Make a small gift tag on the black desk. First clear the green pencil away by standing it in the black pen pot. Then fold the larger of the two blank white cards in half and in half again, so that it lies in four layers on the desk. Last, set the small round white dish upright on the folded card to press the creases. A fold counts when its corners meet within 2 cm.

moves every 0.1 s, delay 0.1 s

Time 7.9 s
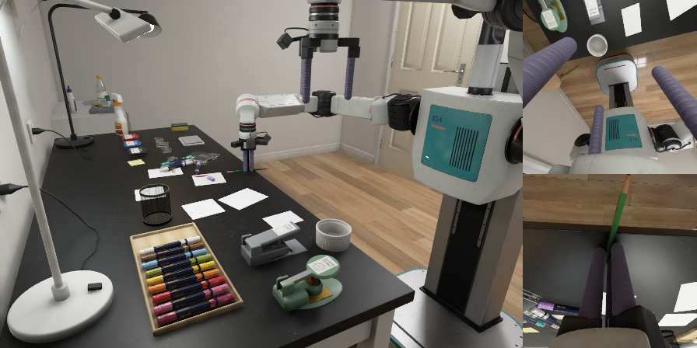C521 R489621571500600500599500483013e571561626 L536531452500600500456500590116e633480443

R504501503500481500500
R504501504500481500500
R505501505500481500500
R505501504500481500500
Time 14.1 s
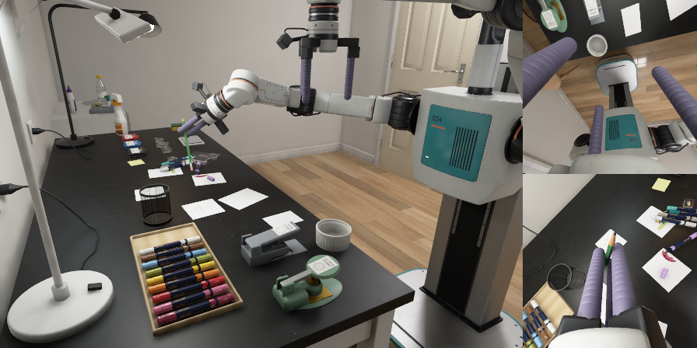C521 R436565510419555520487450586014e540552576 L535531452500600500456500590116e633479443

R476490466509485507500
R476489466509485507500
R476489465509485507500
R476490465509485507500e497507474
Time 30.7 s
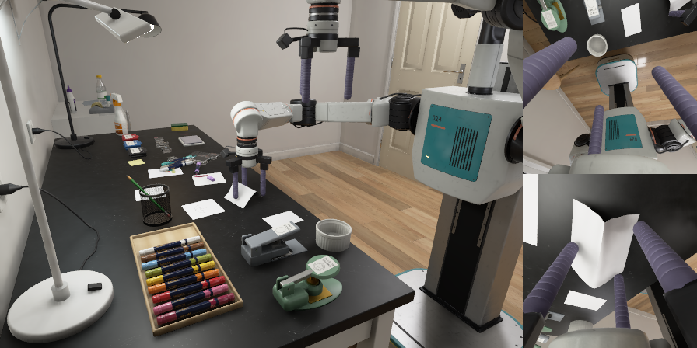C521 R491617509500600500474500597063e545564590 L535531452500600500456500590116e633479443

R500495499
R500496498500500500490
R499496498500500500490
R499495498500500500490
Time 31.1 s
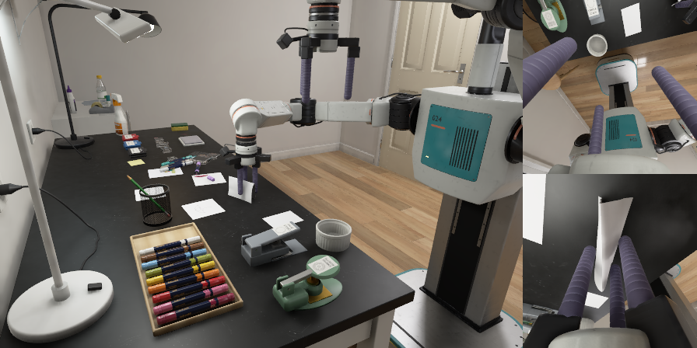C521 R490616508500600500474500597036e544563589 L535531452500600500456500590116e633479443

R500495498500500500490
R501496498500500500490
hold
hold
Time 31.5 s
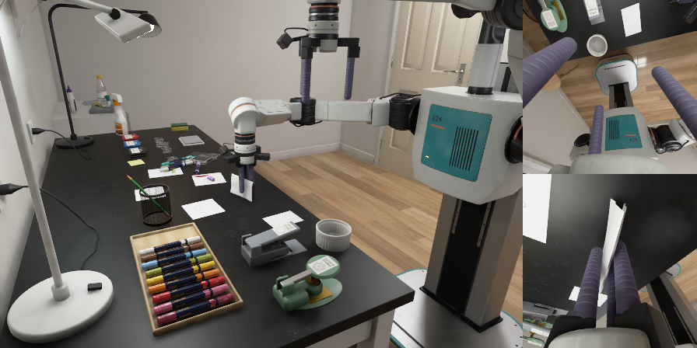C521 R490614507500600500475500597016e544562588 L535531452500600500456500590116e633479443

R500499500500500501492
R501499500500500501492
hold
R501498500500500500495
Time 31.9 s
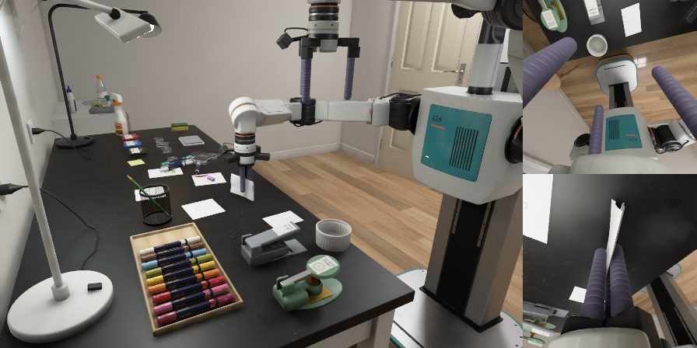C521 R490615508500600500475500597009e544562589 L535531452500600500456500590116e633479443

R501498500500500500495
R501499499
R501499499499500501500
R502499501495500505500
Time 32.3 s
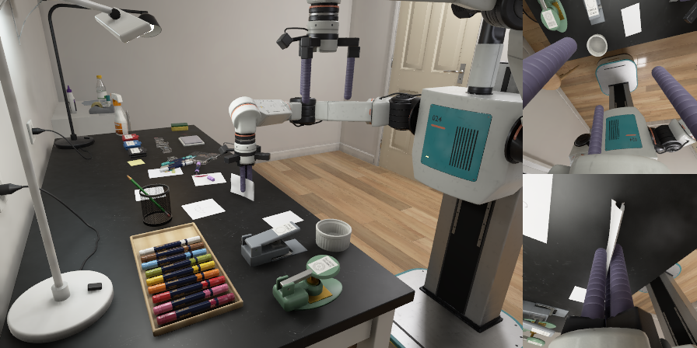C521 R489615507500600500475500597009e544563589 L535531452500600500456500590116e633479443

R503499502491500510500e513516526
R504499503488500512500
R503499502487500512500
R503499502487500512500
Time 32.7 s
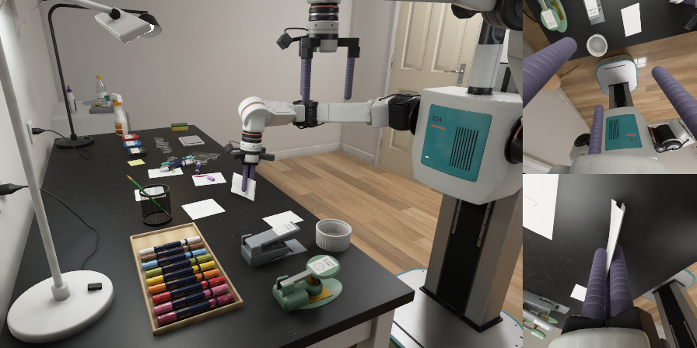C521 R490615508485598486474510596009e551569602 L536531452500600500456500590116e633480443

R503500502488500513500
R504500501487500513500
R504500501487499512500
R503500502487499513500
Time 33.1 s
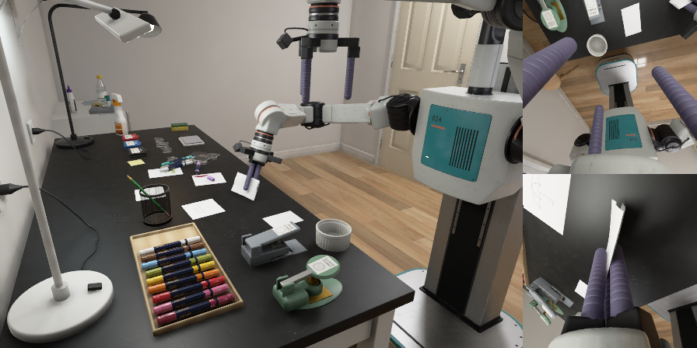C521 R491615509467589468471523593009e562571616 L535531452500600500456500590116e633480443

R502501502488500513500
R502501502488500512500
R503500501489500510511
R503500500493500506500
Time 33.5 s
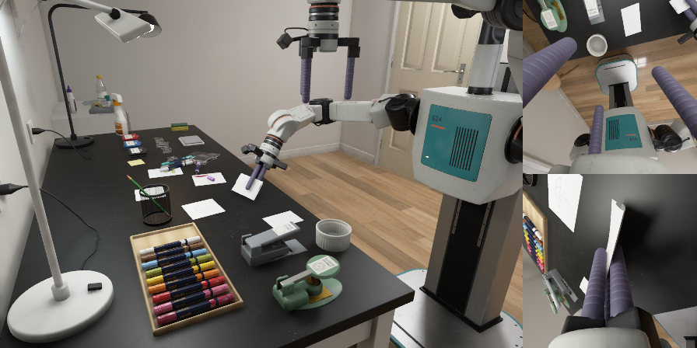C521 R492616510452574453465533588009e572568626 L536531452500600500456500590116e633480443

hold
hold
R501499500501500500505
R505501503505500496500
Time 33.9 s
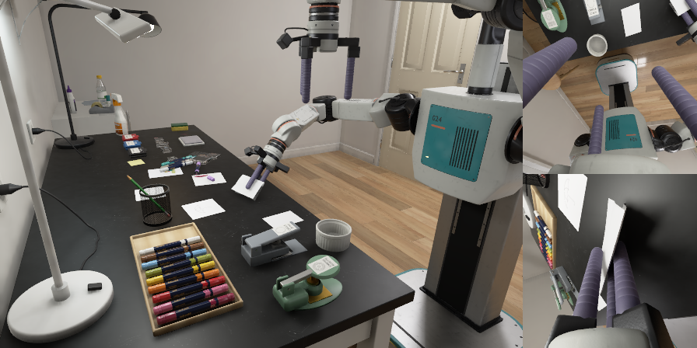C521 R492616510450571450464535586024e573567627 L535531452500600500456500590116e633480443

R509502507510500491509
R511503510512500488500
R512503511513500487512
R512502510513500486500
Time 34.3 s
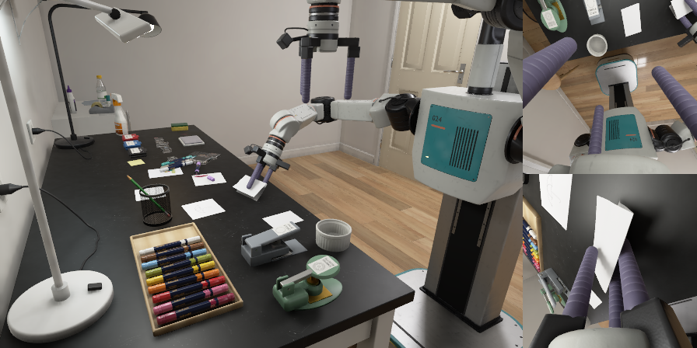C521 R496618514461583461469527591039e569568623 L535531452500600500456500590116e633480443

R511501509513500487509
R509501508512500488500
R508497507511500490505
R507484505510500491500
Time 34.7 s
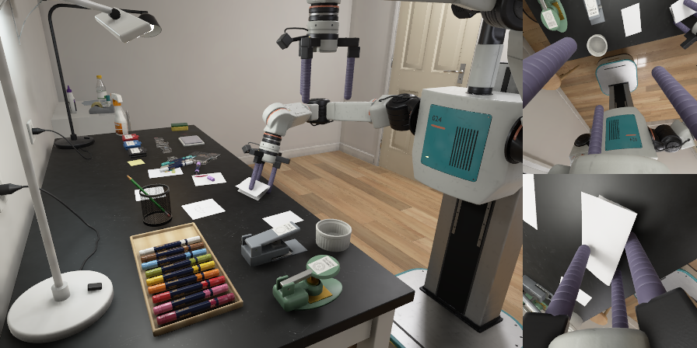C521 R500619518478595477473516595060e562568616 L535531452500600500456500590116e633480443

R503472502510500491534
R488471490508500492500
R474479477506500494533
R473487475504500496500
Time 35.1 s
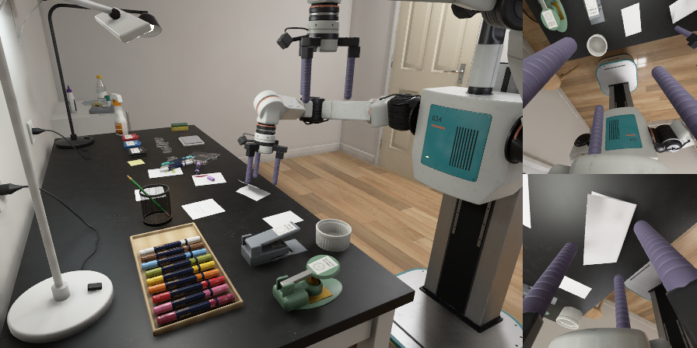C521 R497609516490599489474508596100e551564602 L536531452500600500456500590116e633480443

R481491482503500498500
R491494491
hold
hold
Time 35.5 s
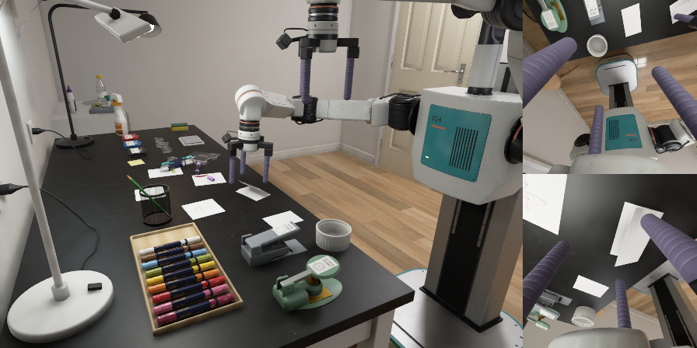C521 R490606509493600493474505596110e547562594 L535531452500600500456500590116e633480443

hold
R500500506
R499502510
R496508504
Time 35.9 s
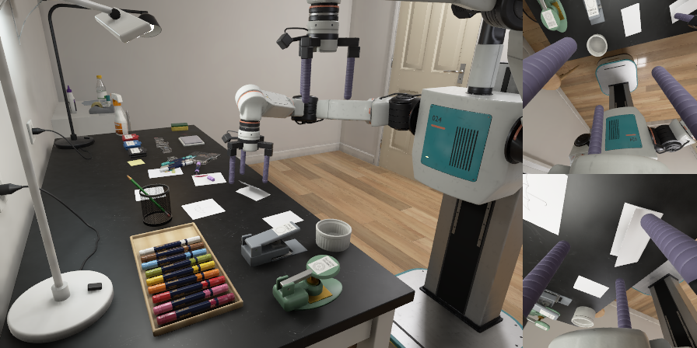C521 R489606511493600493474505596110e548562596 L535531452500600500456500590116e633480443

R493516495
R492522491
R493523491
R496521494e498516492
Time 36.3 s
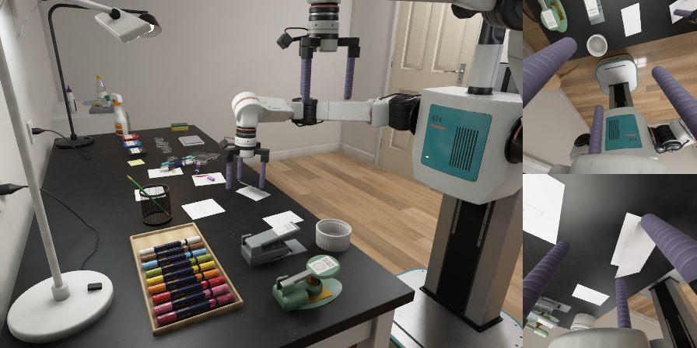C521 R486614509493600493474505596110e546565593 L535531452500600500456500590116e633480443

R498519497e500514496
R500516499
R501512499500500501491
R501513500
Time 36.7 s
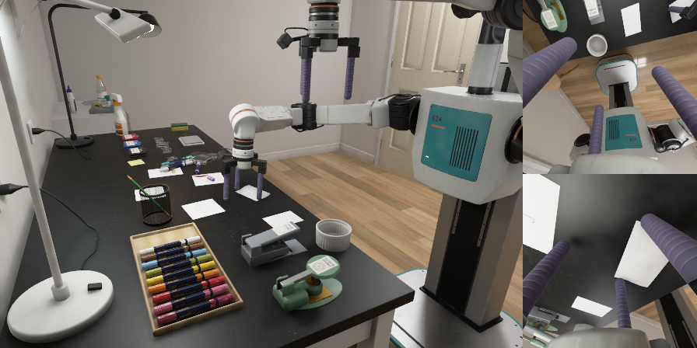C521 R485620508493599493474505596110e546569592 L536531452500600500456500590116e633479443

R502514501500500501490
R501514502500500501490
R501514503500500501490
R501514503500501501492
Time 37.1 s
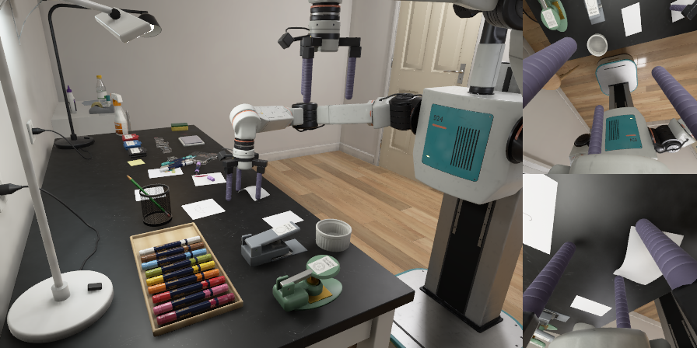C521 R486620508494600493474505596092e546569592 L536531452500600500456500590116e633480443

R502514503500501502490
R502513502500500502490
hold
hold
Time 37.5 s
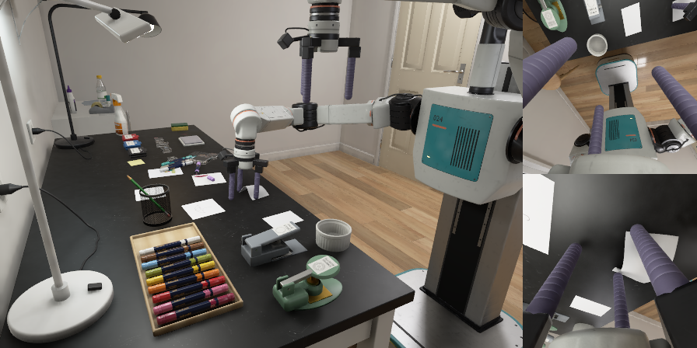C521 R486620509494600493474505596078e547569593 L536531452500600500456500590116e633480443

R500513502500500501490
R501510503
R502507504500500502490
R503504504501500501490
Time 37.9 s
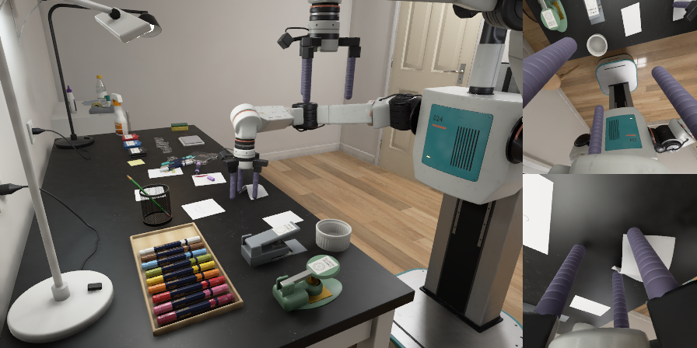C521 R486620509494600493474506597065e547569594 L536531452500600500456500590116e633480443

R504501504502500500490
R504500504503500499490
R504500503503500498490
R504499503503500497490
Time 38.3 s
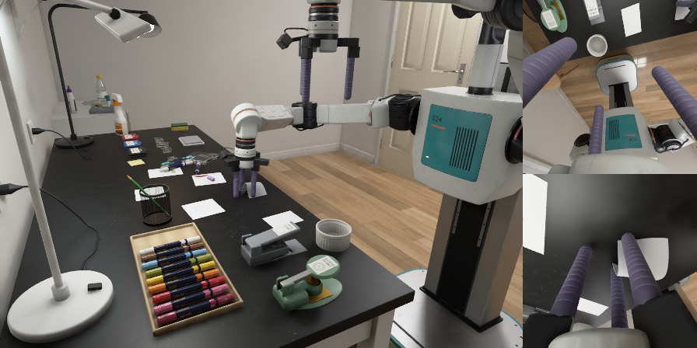C521 R487620511496600495475504597045e547567593 L535531452500600500456500590116e633480443

R504498503504500498490
R504497504503499498490
R504497503502499499490
R503497502501500499490
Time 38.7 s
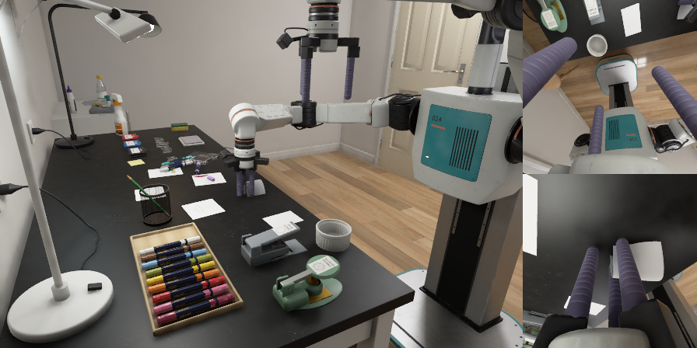C521 R489620512500600499474501597026e546566592 L535531452500600500456500590116e633480443

R502498500501500500492
hold
R501499500500500500493
R501499500500500500493
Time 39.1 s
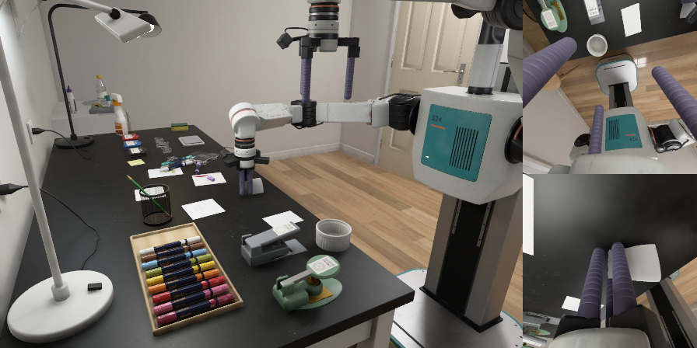C521 R489619512500600501474500597011e546565592 L536531452500600500456500590116e633480443

R501499500500500500495
R502499499500500500495
R501499499500500500516
R500498499
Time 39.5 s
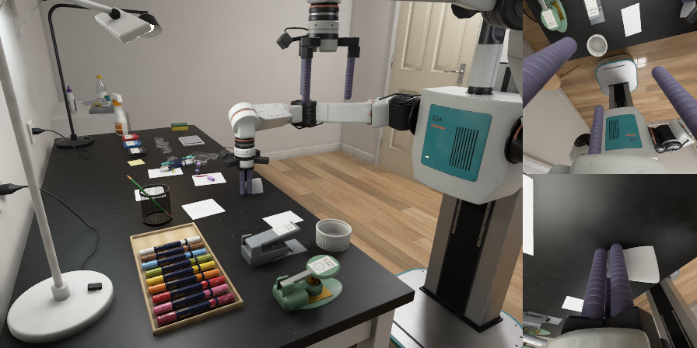C521 R489619512500600500474500597015e546565592 L535531452500600500456500590116e633480443

R499498498500500501526
R498497496
R497497495500500500530
R497496495
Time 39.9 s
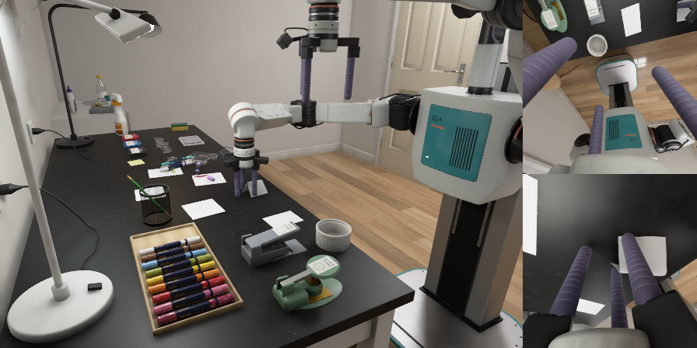C521 R488619511500600500474500597056e545565590 L535531452500600500456500590116e633480443

R497496495500500500522
R497495496
R498494497
R499496498
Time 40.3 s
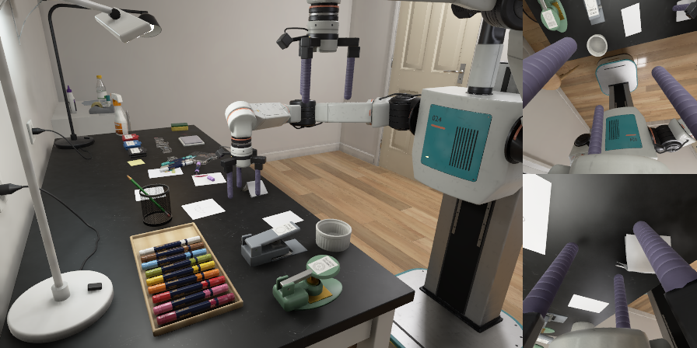C521 R486617509500600500474500597089e544564588 L535531452500600500456500590116e633480443

hold
hold
hold
R506498503500495500500
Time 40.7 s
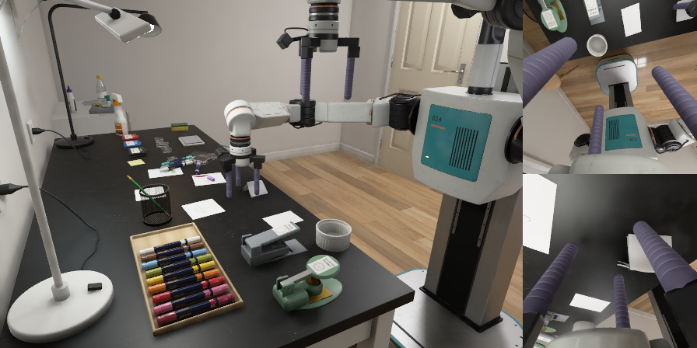C521 R486617509500600500474500597089e544564588 L535531452500600500456500590116e633480443

R510497506500489500495
R513496508500485500500
R515496508500483500500
R515496508500482500500
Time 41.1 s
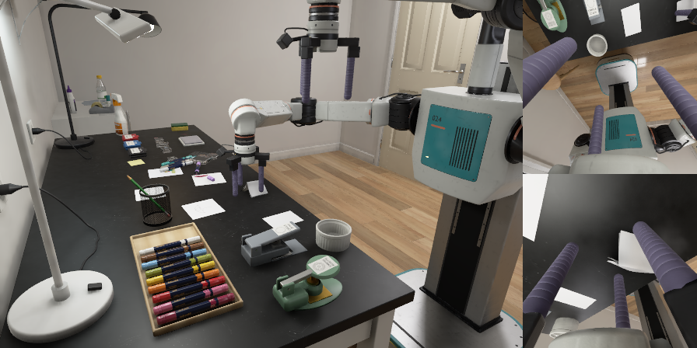C521 R491616512500600500454500589084e546563593 L536531452500600500456500590116e633480443

R514496509500482500495e505499511
R514496508500483500500e505501510
R513497507500485500475
R509498506500489500500
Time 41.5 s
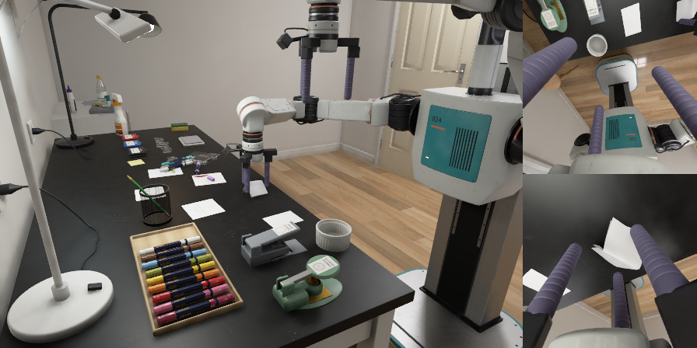C521 R496615516500600500433500574062e549562599 L535531452500600500456500590116e633480443

R505500505500493499478
R502500503
R500499502500500500488
R500497501
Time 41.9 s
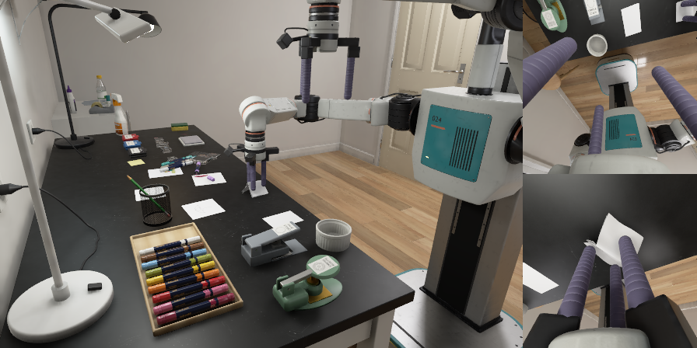C521 R497615518500600500429500570029e550562600 L535531452500600500456500590116e633480443

R500496501501500500490
R500496501501500500490
R499496501500500500496
R500497501
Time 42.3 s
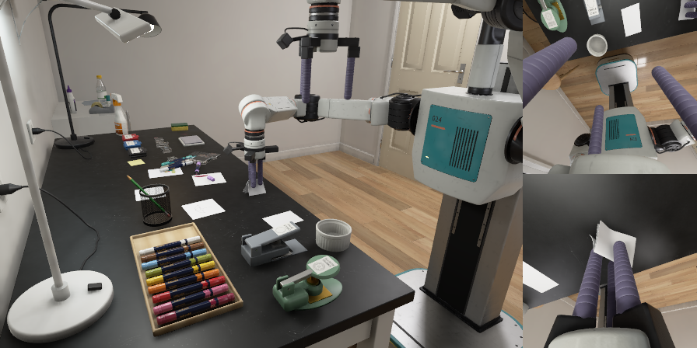C521 R497614518500600500429500570021e550561600 L536531452500600500456500590116e633480443

hold
R501499500500500501491
R501499500500500501491
R501499500500500500494
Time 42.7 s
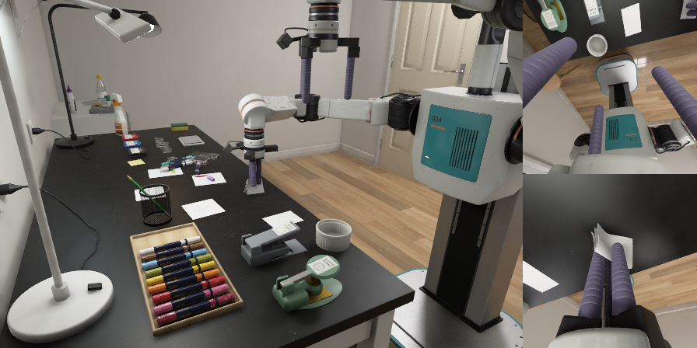C521 R497614519500600500429500570013e550561600 L536531452500600500456500590116e633480443

R501499499500500500494
R501499499501500501495
R502498498505500506495
R503497497510500510495
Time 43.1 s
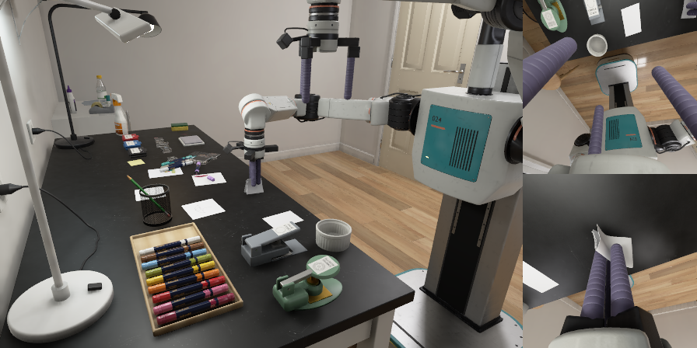C521 R497613518497600503429495570010e549560600 L535531452500600500456500590116e633480443

R504496497512500512500
R504496497512500513500
R504497497513500513500
R504498497513500512500
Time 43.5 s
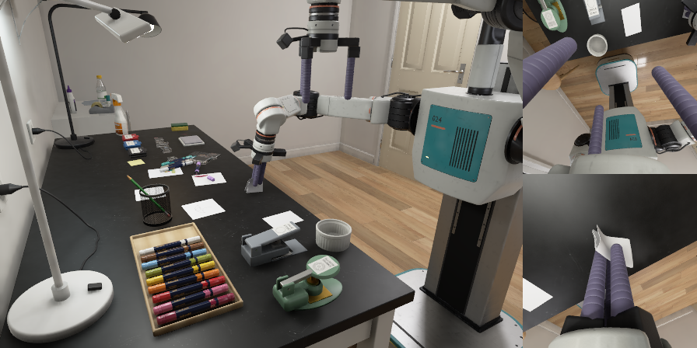C521 R498612517478595521432470567010e547556595 L536531452500600500456500590116e633480443

R504498497513500513500
R504498497513500513500
R504500497513500512500
R504501497512500512500e492493477
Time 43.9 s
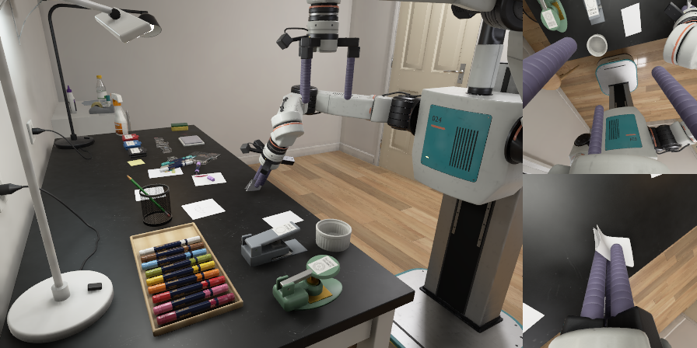C521 R499612516461584539440445559009e544550587 L536531452500600500456500590116e633480443

R503502498512500512500
R503502498511500511511
hold
R502498499502500502500
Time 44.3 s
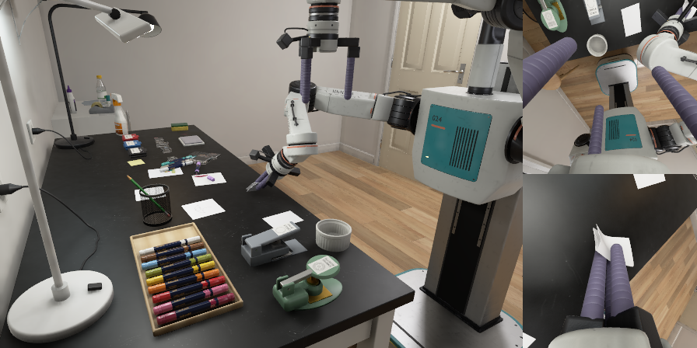C521 R500614515450571549449430550011e542547579 L535531452500600500456500590116e633480443

hold
R501500500499500499500
R503503497496500496500
R506506495492500492509
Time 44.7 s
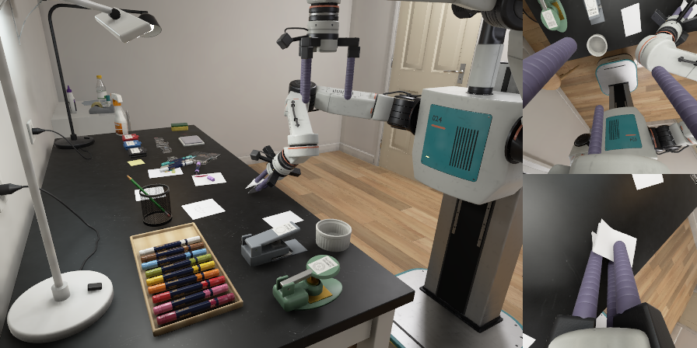C521 R500614515451573548448432551021e542548580 L536531452500600500456500590116e633480443

R509507492489500489500
R511508491488500488505
R510507491488500488500
R508504492488500488504
